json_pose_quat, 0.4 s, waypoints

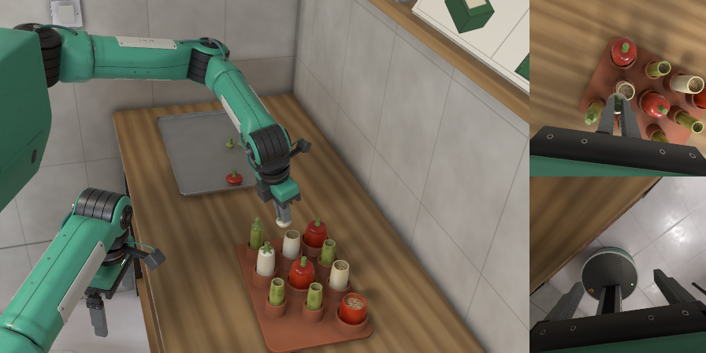R 397 -151 1039, 0 0 -100, 0 -100 0, 110. L 640 224 1003, 18 17 -97, 67 -74 -1, 11. Base. Camera 767 -844 1854, -13 81 -57, 98 19 5
{"right": {"position": [0.397, -0.151, 1.039], "rotation": [0.000, 1.000, 0.000, -0.001], "gripper": 0.110}, "left": {"position": [0.640, 0.224, 1.003], "rotation": [0.048, -0.925, -0.359, -0.116], "gripper": 0.011}, "base": [0.000, 0.000, 0.000]}

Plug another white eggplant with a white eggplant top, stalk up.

{"right": {"position": [0.396, -0.151, 1.040]}, "left": {"position": [0.644, 0.214, 1.004], "rotation": [0.045, -0.925, -0.359, -0.117], "gripper": 0.008}}
